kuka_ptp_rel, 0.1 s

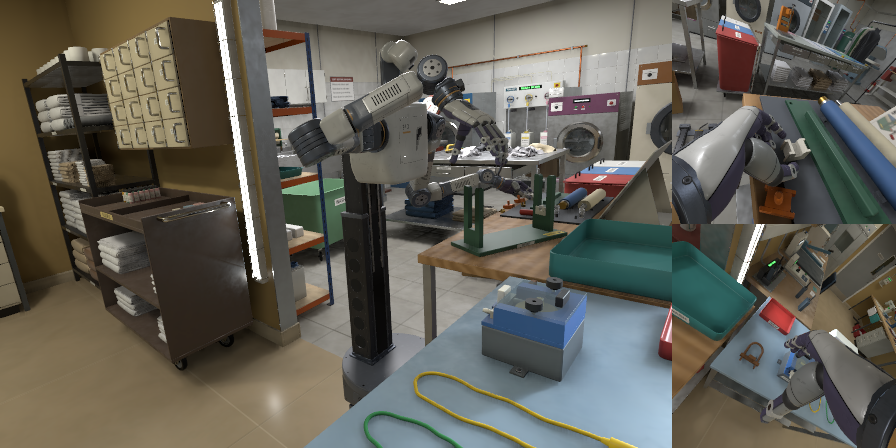R joints 89 72 -63 114 -104 86 -140, 517 -340 325, 0 0 -100, 100 0 0, 96, tips 15 -12 123, 21 106 124, 4 106 125, -13 107 122, -28 104 102. L joints -24 13 57 106 37 -39 57, 325 661 27, 83 -2 -56, -2 -100 0, 27, tips 15 -18 124, 15 -76 125, 6 -43 74, -10 -40 66, -21 -39 59. Torso joints 730. Base. Camera 920 -1245 444, -67 70 -26, 73 67 -8

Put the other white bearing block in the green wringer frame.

; hold
